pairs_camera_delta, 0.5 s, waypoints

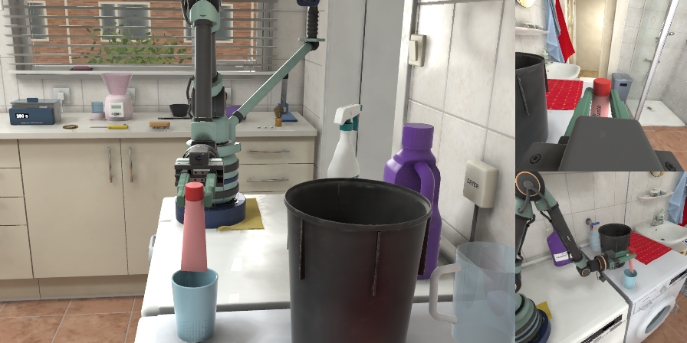R -94 41 789, 4 33 -94, -100 -1 -4, 27. Camera 475, 1 -96 -28

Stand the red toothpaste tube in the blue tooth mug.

position x=-1 y=+75 z=+21 rotation rx=-0.3 ry=+0.1 rz=-0.3 grip=-5
